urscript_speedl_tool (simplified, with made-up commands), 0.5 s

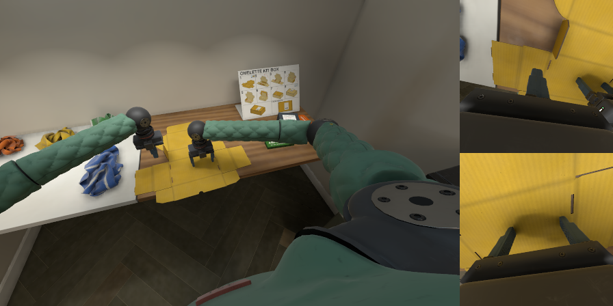R -137 702 596, 0 100 1, 94 0 34, 90. L -346 616 565, 1 100 1, 94 -1 33, 0. Camera 717, 0 73 68, 100 0 0

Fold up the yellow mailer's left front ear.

right: speedl(in_tool([0.000, -0.001, 0.000, 0.00, 0.00, 0.00]), a=5)
right: rq_move(46)
left: speedl(in_tool([-0.242, -0.074, 0.068, 0.01, 0.00, 0.00]), a=5)
left: rq_move(255)
